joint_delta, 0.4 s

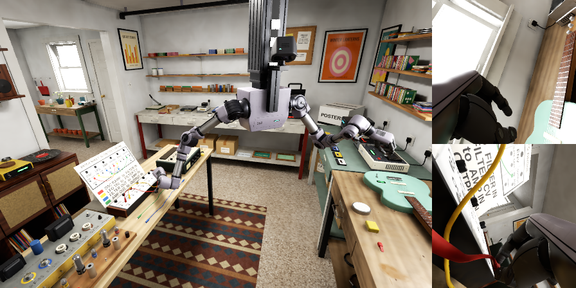R joints -43 46 55 30 -101 118, -235 -679 891, -76 30 -58, -64 -52 57, 0, tips 12 37 125, 21 55 126, 5 44 66, -12 42 59, -27 39 53. L joints 10 35 123 -5 -89 15, 487 497 1170, 12 50 -86, -93 -24 -27, 7, tips 15 -31 124, 22 -62 126, 5 -44 74, -11 -40 66, -27 -38 60. Torso joints 724. Base. Camera 1156 -717 1678, -87 30 -38, 33 94 -3

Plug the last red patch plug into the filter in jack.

R521490470481510487501t502505498i500495498m500499501r500499501l500500501 L500501500500500500499t500500500i500501499m500500500r500500500l500500499 B500500500
